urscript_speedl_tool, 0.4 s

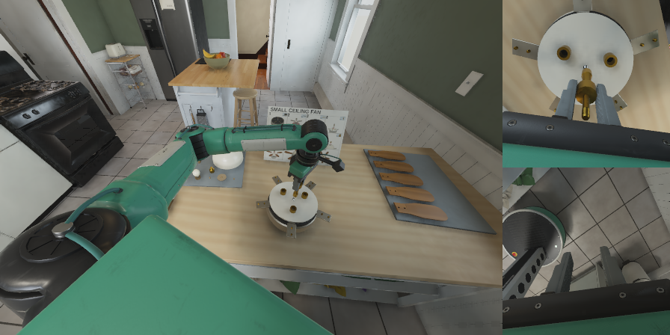R 580 377 -199, 0 100 0, 86 0 -52, 38. L 169 471 382, 0 100 0, -69 0 -73, 26. Base. Head 30 45. Camera 678, 0 71 71, 100 0 0

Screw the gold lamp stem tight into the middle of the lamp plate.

speedl(in_tool([0.000, 0.000, 0.000, 0.00, 0.00, 0.00]), a=5) # right
rq_move(167) # right
speedl(in_tool([-0.004, -0.001, 0.030, 0.03, 0.00, 0.02]), a=5) # left
rq_move(254) # left
set_base([0.000, 0.000, 0.000])
set_head([0.00, 0.00])
